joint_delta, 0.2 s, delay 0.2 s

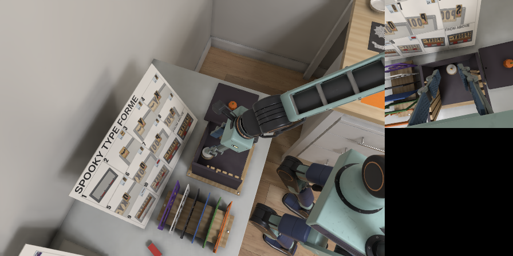R joints 55 18 83 127 139 -33 39, 460 144 144, 38 11 -92, 28 -96 0, 48. Torso joints 253. Base. Camera 343 408 892, 24 -32 -91, -82 -58 -1

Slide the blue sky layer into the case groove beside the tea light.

R601569667465530417359472 B500500500
